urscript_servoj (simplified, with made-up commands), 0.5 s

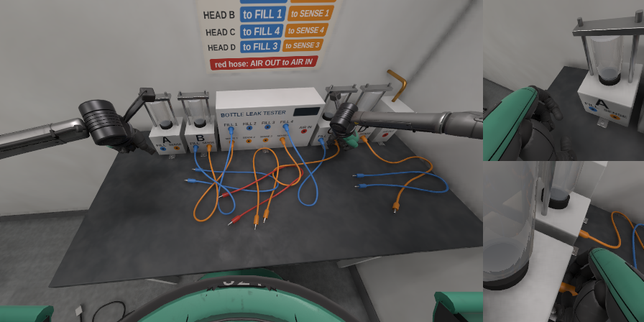R joints 96 48 -121 81 -123 68 -38, 588 -373 872, 31 12 -94, 8 -99 -10, 0, tips 12 37 104, 18 58 108, 7 45 62, -10 43 56, -22 42 51. L joints 86 74 -92 128 42 -84 119, 459 292 979, 22 -16 -96, -58 -82 0, 14, tips 17 -27 107, 17 -67 108, 6 -44 74, -10 -40 66, -21 -39 59. Torso joints 301. Base. Head 0 47. Camera 105 0 1351, 63 0 -78, 0 -100 0
right: servoj([1.6720, 0.8321, -2.1048, 1.4201, -2.1461, 1.1849, -0.6707])
right: rq_move(255)
right: set_thumb([0.012, 0.037, 0.104])
right: set_index([0.018, 0.058, 0.108])
right: set_middle([0.007, 0.045, 0.062])
right: set_ring([-0.010, 0.043, 0.056])
right: set_little([-0.022, 0.042, 0.051])
left: servoj([1.4946, 1.2997, -1.6140, 2.2418, 0.7351, -1.4733, 2.0738])
left: rq_move(219)
left: set_thumb([0.017, -0.027, 0.107])
left: set_index([0.017, -0.067, 0.108])
left: set_middle([0.006, -0.044, 0.074])
left: set_ring([-0.010, -0.040, 0.066])
left: set_little([-0.021, -0.039, 0.059])
set_torso([0.301])
set_base([0.000, 0.000, 0.0000])
set_head([0.0015, 0.8210])

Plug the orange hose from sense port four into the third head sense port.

right: servoj([1.6707, 0.8237, -2.0944, 1.4235, -2.1344, 1.2357, -0.6065])
right: set_thumb([0.019, 0.058, 0.092])
right: set_index([0.023, 0.036, 0.093])
right: set_middle([0.007, 0.046, 0.062])
right: set_little([-0.021, 0.042, 0.051])
left: rq_move(218)
left: set_thumb([0.017, -0.026, 0.106])
left: set_index([0.017, -0.067, 0.107])
set_base([0.001, 0.000, 0.0015])
